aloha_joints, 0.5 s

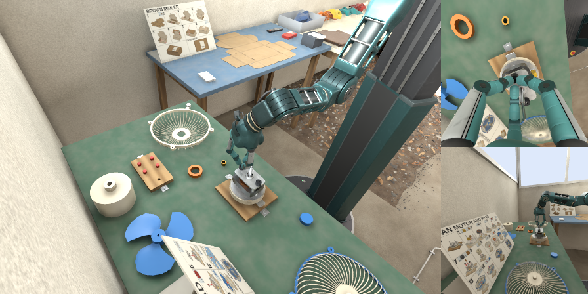R joints -23 20 84 -31 -78 -129, 521 127 910, 0 0 -100, -88 48 0, 8, tips 0 -11 152, 11 7 153, -11 6 152. Torso joints 786. Base. Camera 749 612 1479, -21 -69 -69, -97 25 5
[-0.399, 0.348, 1.469, -0.537, -1.370, -2.252, 0.05, 0.000, -0.011, 0.152, 0.011, 0.007, 0.153, -0.011, 0.006, 0.152, 0.786, 0.000, 0.000, 0.000]

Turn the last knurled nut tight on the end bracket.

[-0.429, 0.431, 1.275, -0.672, -1.535, -1.830, 0.00, 0.000, -0.003, 0.151, 0.002, 0.001, 0.150, -0.002, 0.001, 0.150, 0.786, 0.000, 0.000, 0.000]
